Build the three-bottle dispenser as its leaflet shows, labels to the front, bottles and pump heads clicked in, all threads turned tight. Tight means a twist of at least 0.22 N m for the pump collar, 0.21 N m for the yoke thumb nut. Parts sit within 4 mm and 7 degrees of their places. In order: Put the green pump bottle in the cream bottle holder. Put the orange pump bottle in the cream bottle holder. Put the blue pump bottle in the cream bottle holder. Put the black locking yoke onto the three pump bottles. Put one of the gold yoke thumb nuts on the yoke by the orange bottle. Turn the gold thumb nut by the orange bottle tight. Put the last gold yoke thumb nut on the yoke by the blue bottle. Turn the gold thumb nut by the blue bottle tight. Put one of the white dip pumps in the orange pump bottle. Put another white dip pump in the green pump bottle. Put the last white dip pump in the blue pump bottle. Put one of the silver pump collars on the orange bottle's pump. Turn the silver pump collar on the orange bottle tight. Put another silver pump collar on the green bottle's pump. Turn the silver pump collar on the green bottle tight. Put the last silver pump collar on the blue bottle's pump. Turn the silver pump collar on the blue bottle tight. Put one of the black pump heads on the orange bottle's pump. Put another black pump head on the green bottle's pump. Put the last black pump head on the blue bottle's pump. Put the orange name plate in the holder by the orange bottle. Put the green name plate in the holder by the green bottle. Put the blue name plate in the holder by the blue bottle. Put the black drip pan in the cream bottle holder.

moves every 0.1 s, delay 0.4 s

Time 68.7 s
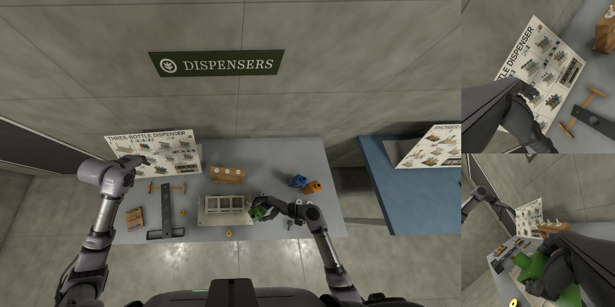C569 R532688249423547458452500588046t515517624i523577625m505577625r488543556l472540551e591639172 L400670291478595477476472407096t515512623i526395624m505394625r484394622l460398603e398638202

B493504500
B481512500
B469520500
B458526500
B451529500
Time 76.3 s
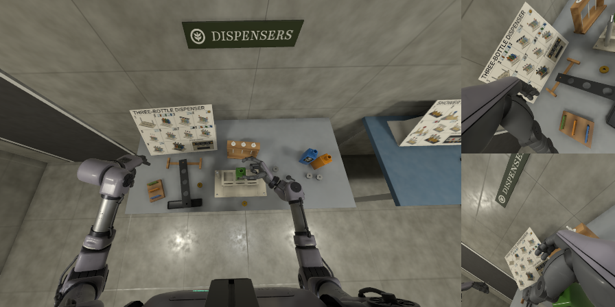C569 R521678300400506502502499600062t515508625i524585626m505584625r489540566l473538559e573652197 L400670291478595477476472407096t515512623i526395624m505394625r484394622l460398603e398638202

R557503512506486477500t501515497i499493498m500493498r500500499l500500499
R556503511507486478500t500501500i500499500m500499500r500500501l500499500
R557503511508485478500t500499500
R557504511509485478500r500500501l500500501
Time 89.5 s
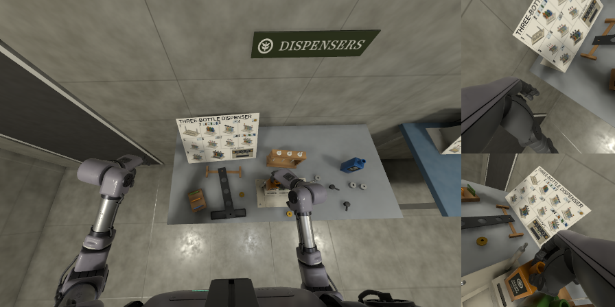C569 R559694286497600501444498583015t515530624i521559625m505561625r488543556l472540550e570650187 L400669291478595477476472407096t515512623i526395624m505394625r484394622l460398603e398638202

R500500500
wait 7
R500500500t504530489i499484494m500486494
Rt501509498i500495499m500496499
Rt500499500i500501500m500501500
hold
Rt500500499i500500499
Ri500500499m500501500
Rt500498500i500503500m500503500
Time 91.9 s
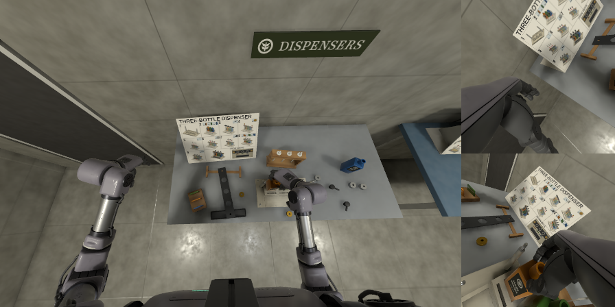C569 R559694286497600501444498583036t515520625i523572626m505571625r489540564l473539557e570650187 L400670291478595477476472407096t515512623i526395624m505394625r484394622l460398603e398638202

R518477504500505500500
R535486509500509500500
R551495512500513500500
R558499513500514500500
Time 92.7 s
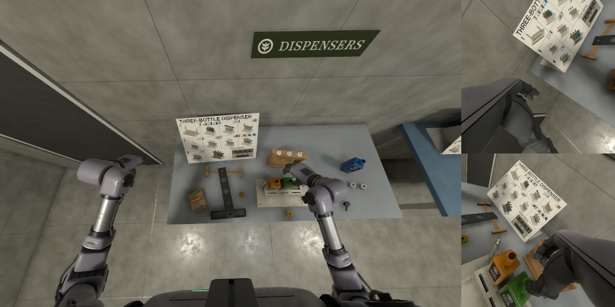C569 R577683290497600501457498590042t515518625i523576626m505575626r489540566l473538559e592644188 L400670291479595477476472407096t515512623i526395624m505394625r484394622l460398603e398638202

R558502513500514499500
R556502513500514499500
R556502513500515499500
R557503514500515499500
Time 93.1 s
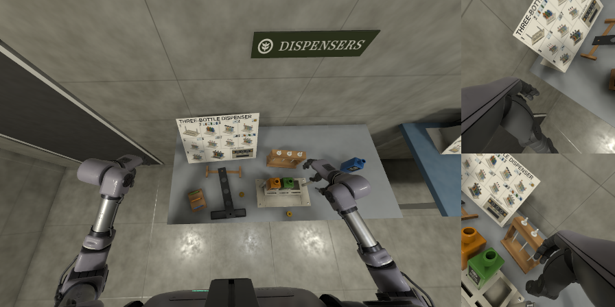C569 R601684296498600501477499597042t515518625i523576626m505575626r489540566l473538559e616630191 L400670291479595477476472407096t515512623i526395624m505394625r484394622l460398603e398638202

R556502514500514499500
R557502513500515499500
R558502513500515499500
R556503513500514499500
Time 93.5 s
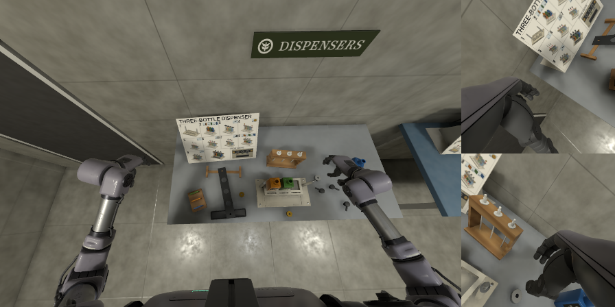C569 R626684301499600501499499600042t515518625i523576626m505575626r489540566l473538559e627619196 L400670291478595477476472407096t515512623i526395624m505394625r484394622l460398603e398638202

R556503514500514499500
R555503513499514499500
R549503512499513499500
R537502509500510499500
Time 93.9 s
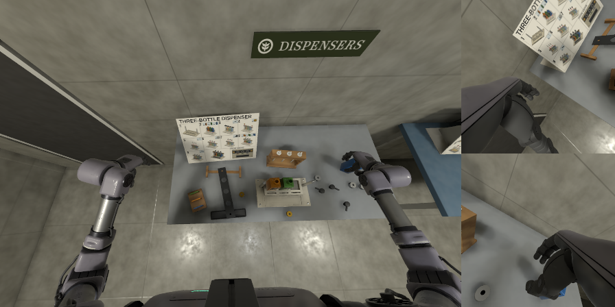C569 R651685307499600501520499598042t515518625i523576626m505575626r489540566l473538559e629617204 L400670291478595477476472407096t515512623i526395624m505394625r484394622l460398603e398638202

R524502506500506499500
R510502503
R502502502499501499500
hold
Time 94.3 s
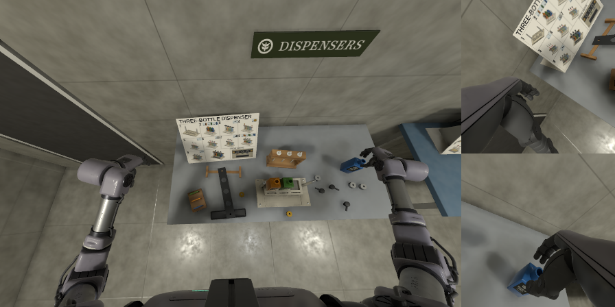C569 R673686313499600501539500592042t515518625i523576626m505575626r489540566l473538559e626620218 L400670291478595477476472407096t515512623i526395624m505394625r484394622l460398603e398638202

R499500500500500500500
hold
hold
R500507501
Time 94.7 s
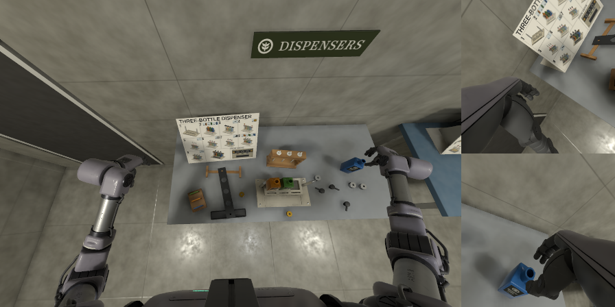C569 R678686314500600500543500590042t515518625i523576626m505575626r489540566l473538559e624621224 L400670291478595477476472407096t515512623i526395624m505394625r484394622l460398603e398638202

R500514500
R499518500
R499518500
R500516500
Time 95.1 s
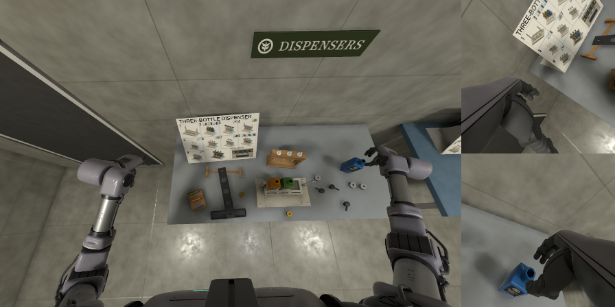C569 R677686314500600500543500590042t515518625i523576626m505575626r489540566l473538559e624621224 L400670291478595477476472407096t515512623i526395624m505394625r484394622l460398603e398638202

R500514500
R500508500
hold
hold
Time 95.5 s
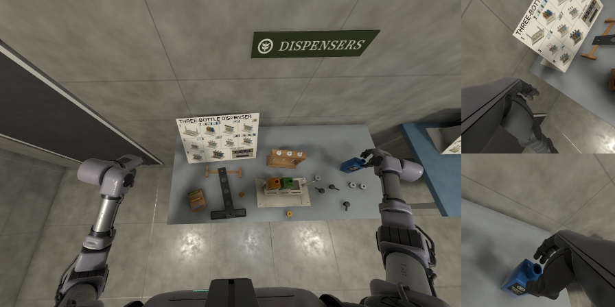C569 R677694314500600500543500590042t515518625i523576626m505575626r489540566l473538559e621623228 L400670291478595477476472407096t515512623i526395624m505394625r484394622l460398603e398638202

Rt500504500i500498500m500498500
Rt500507500i499494500m500495500
Rm500495500
Rt500506500i499494500m500495500
Rt500505500i499494500m500495500
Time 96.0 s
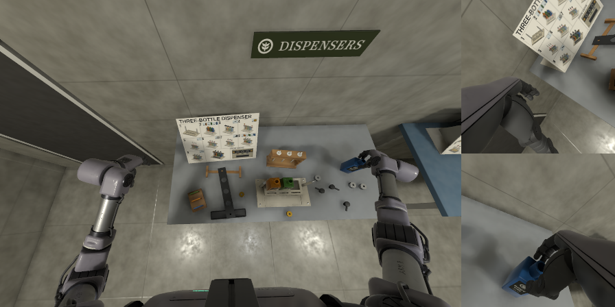C569 R677697314500600500543500590042t515518625i523576626m505575626r489540566l473538559e619624231 L400670291478595477476472407096t515512623i526395624m505394625r484394622l460398603e398638202

Rt500505500i499494500m500495500
Rt500506500i499494500m500494500
Rt500505500i499494500m500494500
Rt500502500i500498500m500494500
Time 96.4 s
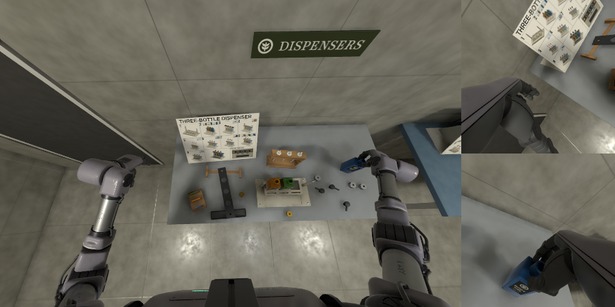C569 R677696314500600500543500590029t515525625i522569626m505569626r489540566l473538559e619624231 L400670291478595477476472407096t515512623i526395624m505394625r484394622l460398603e398638202

Rt501510497i500494498m500496498
Rt503526490i499487495m500490494r500501498l500500498
Rt505540481i498481492m500484491r500500497
R500498500t505541479i498479491m500481490l500500497
R500489500i498479491m500480490r500500497
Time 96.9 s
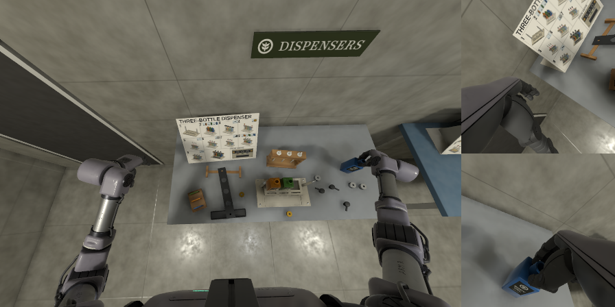C569 R677696314500600500543500590020t515528625i522563626m505563626r489540566l473538559e619624231 L400670291478595477476472407096t515512623i526395624m505394625r484394622l460398603e398638202

R497480499500499500500t505539480r500500497l500500498
R482477495500494500500l500500498
R467481491500488500500r500500497l500500498
R466488490500488500500
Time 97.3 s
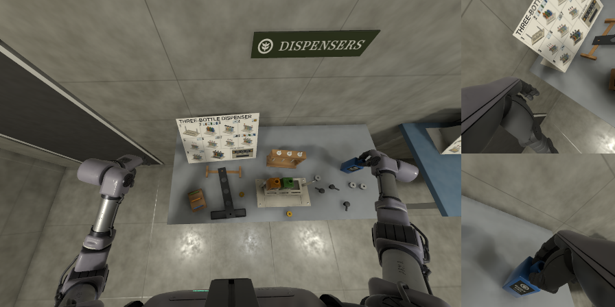C569 R677696314500600500543500590015t515532624i522561625m505563625r489540563l473538557e619624230 L400670291478595477476472407096t515512623i526395624m505394625r484394622l460398603e398638202

R476494494500492501500r500501497l500501498
R487497497500496501500
R495499499
Rr500501499l500501498
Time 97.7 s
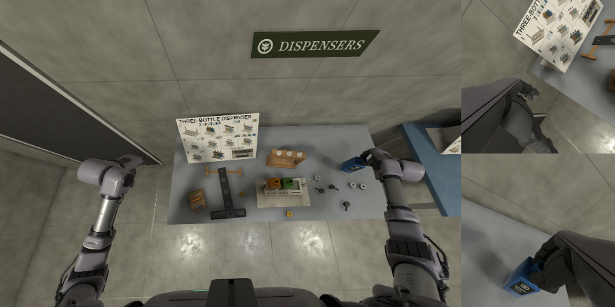C569 R670688312500600500535500594015t515532624i522561625m505563625r489540560l473538554e625621218 L400670291478595477476472407096t515512623i526395624m505394625r484394622l460398603e398638202

hold
hold
Rr500501499l500501499
B499503500
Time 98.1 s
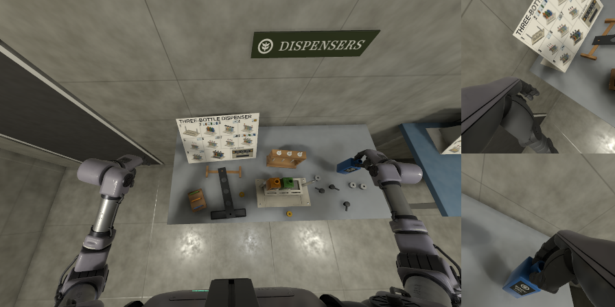C569 R663686310500600500528500596015t515532624i522561625m505563625r488541557l473539553e627619212 L400670291478595477476472407096t515512623i526395624m505394625r484394622l460398603e398638202

B495513500
B490527500
B486540500
B483550499
B481556499
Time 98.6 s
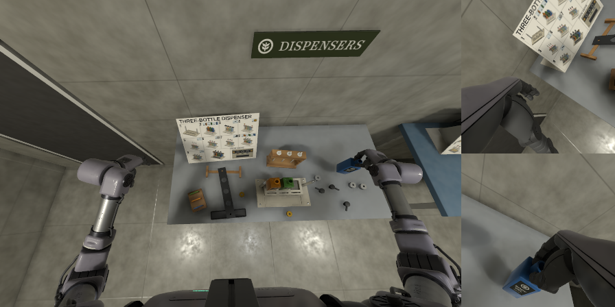C569 R663686310500600500528500596015t515532624i522561625m505563625r488542556l472540550e627619212 L400670291478595477476472407096t515512623i526395624m505394625r484394622l460398603e398638202

B481556499
B482553500
B484546500
B487536500
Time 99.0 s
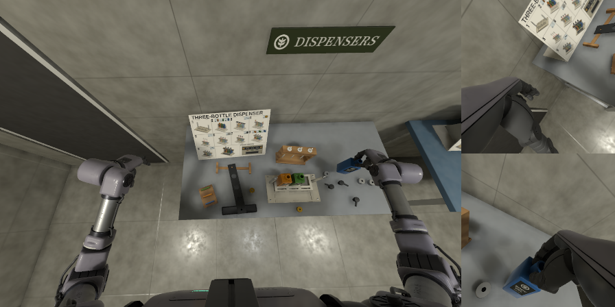C569 R663686310500600500528500596015t515532624i522561625m505563625r488543556l472540550e630619214 L400670291478595477476472407096t515512623i526395624m505394625r484394622l460398603e401638203

B492522499
hold
hold
hold
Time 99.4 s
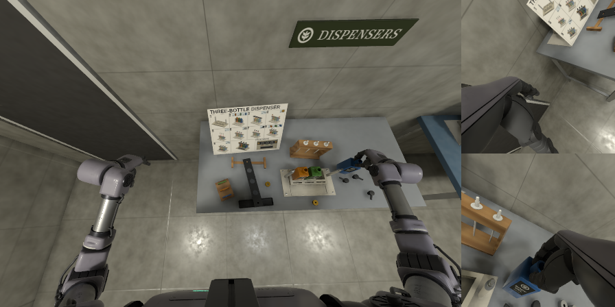C569 R663687310500600500528500596015t515532624i522561625m505563625r488543556l472540550e628619212 L400670291478595477476472407096t515512623i526395624m505394625r484394622l460398603e398638202

hold
hold
hold
R489497511500496500500
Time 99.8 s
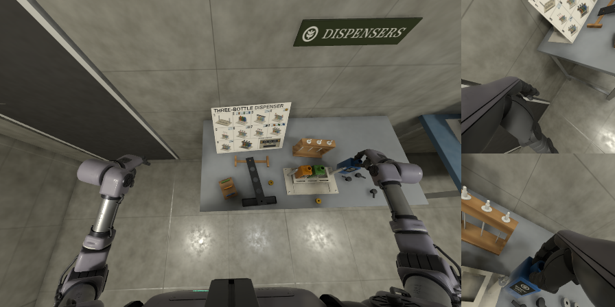C569 R663686310500600500528500596015t515532624i522561625m505563625r488543556l472540550e627620212 L400670291479595477476472407096t515512623i526395624m505394625r484394622l460398603e398638202

R475495520500492500500
R459491518500487500500
R450490505500483500500
R455492480500484500500
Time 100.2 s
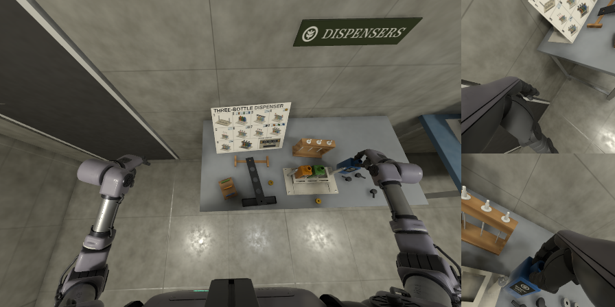C569 R663686310500600500528500596015t515532624i522561625m505563625r488543556l472540550e627619212 L400670291478595477476472407096t515512623i526395624m505394625r484394622l460398603e398638202

R465497462500487500500
R478507465500492501500
R488514482500496501500
R495511495
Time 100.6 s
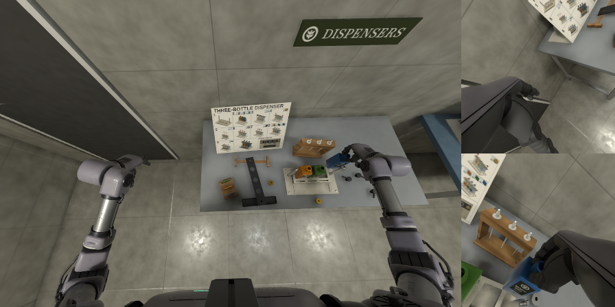C569 R645683315500600500507500600015t515532624i522561625m505563625r488543556l472540550e625623214 L400670291478595477476472407096t515512623i526395624m505394625r484394622l460398603e398638202

hold
hold
hold
R499503499500500501500
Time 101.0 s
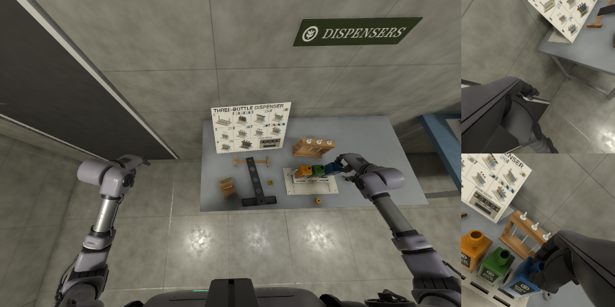C569 R637685304501600501497499600015t515532624i522561625m505563625r488543556l472540550e630615201 L400670291478595477476472407096t515512623i526395624m505394625r484394622l460398603e398638202

R499505499501500501500
R499508500
R500510500
R500512500
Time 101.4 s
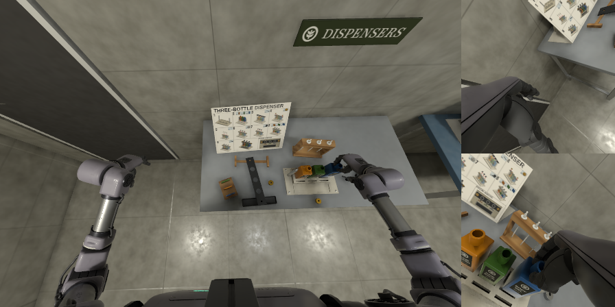C569 R637686304500600500497500600015t515532624i522561625m505563625r488543556l472540550e630616201 L400670291478595477476472407096t515512623i526395624m505394625r484394622l460398603e398638202

R500512500
R500512500
R499512499
R499510499
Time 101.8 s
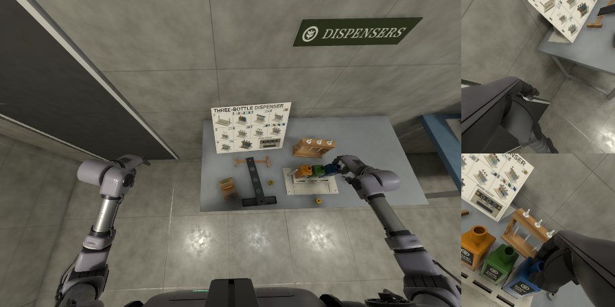C569 R637690303499600501497499600015t515532624i522561625m505563625r488543556l472540550e628619201 L400670291478595477476472407096t515512623i526395624m505394625r484394622l460398603e398638202

R499509498
R498514496
R497519495
R497519494
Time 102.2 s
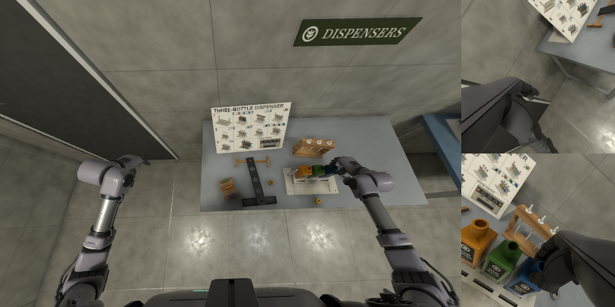C569 R636694304499600502497498600015t515532624i522561625m505563625r488543556l472540550e624624202 L400670291478595477476472407096t515512623i526395624m505394625r484394622l460398603e398638202

R497517494
R499511496
R500504498
R500500498
